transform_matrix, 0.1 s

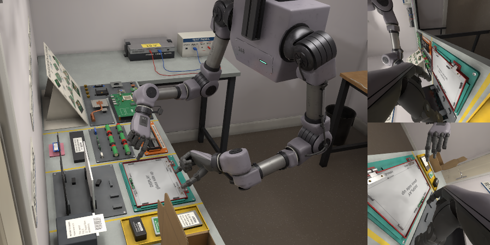R 460 -167 91, 46 -9 -88, 19 98 0, 52, tips 15 1 124, 25 92 126, 5 44 74, -11 40 66, -27 37 59. L 389 67 100, 83 -17 -53, 20 98 0, 53, tips 15 0 124, 25 -92 125, 5 -43 74, -11 -41 66, -27 -38 59. Base. Camera 974 1028 978, -45 -74 -51, -87 49 5
right matrix: -0.865 0.191 0.463 0.460 0.170 0.981 -0.089 -0.167 -0.471 0.002 -0.882 0.091; gripper: 0.052; thumb: 0.015 0.001 0.124; index: 0.025 0.092 0.126; middle: 0.005 0.044 0.074; ring: -0.011 0.040 0.066; little: -0.027 0.037 0.059
left matrix: -0.516 0.196 0.834 0.389 0.099 0.981 -0.169 0.067 -0.851 -0.005 -0.526 0.100; gripper: 0.053; thumb: 0.015 0.000 0.124; index: 0.025 -0.092 0.125; middle: 0.005 -0.043 0.074; ring: -0.011 -0.041 0.066; little: -0.027 -0.038 0.059
base: 0.000 0.000 0.000

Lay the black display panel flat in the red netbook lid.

right matrix: -0.866 0.192 0.462 0.460 0.170 0.981 -0.089 -0.167 -0.470 0.002 -0.882 0.091; ring: -0.012 0.040 0.065
left matrix: -0.517 0.195 0.834 0.389 0.099 0.981 -0.168 0.067 -0.851 -0.004 -0.526 0.100; little: -0.028 -0.038 0.058
base: 0.002 0.000 -0.004
